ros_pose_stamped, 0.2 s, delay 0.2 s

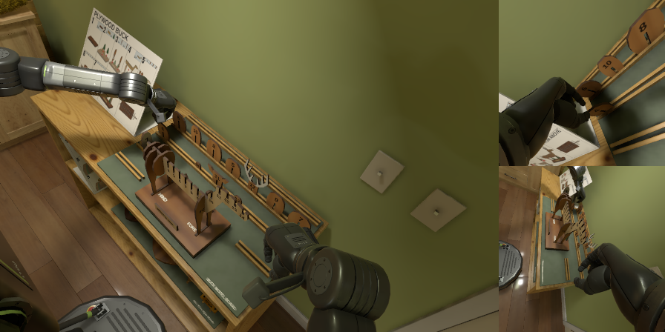R 381 -318 1170, -2 1 -100, 53 85 0, 5, tips 15 33 124, 16 61 126, 6 44 74, -10 40 66, -21 39 60. L 580 301 972, 0 26 -97, -100 -1 0, 5, tips 15 -32 125, 15 -61 125, 7 -43 74, -10 -40 66, -21 -39 59. Base. Camera 145 -382 1703, 54 36 -76, 68 -72 14
right_pose: {position: {x: 0.3808, y: -0.3180, z: 1.1701}, orientation: {x: -0.276, y: -0.961, z: -0.002, w: 0.010}}
right_gripper: {position: 0.0048}
right_thumb: {thumb_x: 0.0148, thumb_y: 0.0328, thumb_z: 0.1245}
right_index: {index_x: 0.0157, index_y: 0.0614, index_z: 0.1257}
right_middle: {middle_x: 0.0064, middle_y: 0.0438, middle_z: 0.0742}
right_ring: {ring_x: -0.0102, ring_y: 0.0402, ring_z: 0.0661}
right_little: {little_x: -0.0214, little_y: 0.0386, little_z: 0.0595}
left_pose: {position: {x: 0.5800, y: 0.3011, z: 0.9723}, orientation: {x: -0.704, y: 0.698, z: 0.093, w: 0.093}}
left_gripper: {position: 0.0049}
left_thumb: {thumb_x: 0.0149, thumb_y: -0.0323, thumb_z: 0.1246}
left_index: {index_x: 0.0155, index_y: -0.0609, index_z: 0.1251}
left_middle: {middle_x: 0.0067, middle_y: -0.0434, middle_z: 0.0742}
left_ring: {ring_x: -0.0103, ring_y: -0.0403, ring_z: 0.0657}
left_little: {little_x: -0.0212, little_y: -0.0393, little_z: 0.0592}
base: {forward: 0.0000, left: 0.0000, turn_left: 0.000}

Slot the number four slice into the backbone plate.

right_pose: {position: {x: 0.3762, y: -0.3520, z: 1.1558}, orientation: {x: -0.298, y: -0.954, z: 0.001, w: -0.001}}
right_gripper: {position: 0.0051}
right_thumb: {thumb_x: 0.0152, thumb_y: 0.0331, thumb_z: 0.1245}
right_index: {index_x: 0.0148, index_y: 0.0614, index_z: 0.1257}
right_middle: {middle_x: 0.0063, middle_y: 0.0437, middle_z: 0.0741}
right_ring: {ring_x: -0.0103, ring_y: 0.0408, ring_z: 0.0652}
right_little: {little_x: -0.0205, little_y: 0.0387, little_z: 0.0589}
left_pose: {position: {x: 0.5802, y: 0.3012, z: 0.9715}, orientation: {x: -0.703, y: 0.699, z: 0.093, w: 0.093}}
left_gripper: {position: 0.0048}
left_thumb: {thumb_x: 0.0149, thumb_y: -0.0323, thumb_z: 0.1239}
left_index: {index_x: 0.0153, index_y: -0.0609, index_z: 0.1251}
left_middle: {middle_x: 0.0067, middle_y: -0.0434, middle_z: 0.0743}
left_ring: {ring_x: -0.0104, ring_y: -0.0402, ring_z: 0.0652}
left_little: {little_x: -0.0208, little_y: -0.0393, little_z: 0.0593}
base: {forward: -0.0001, left: -0.0001, turn_left: 0.000}
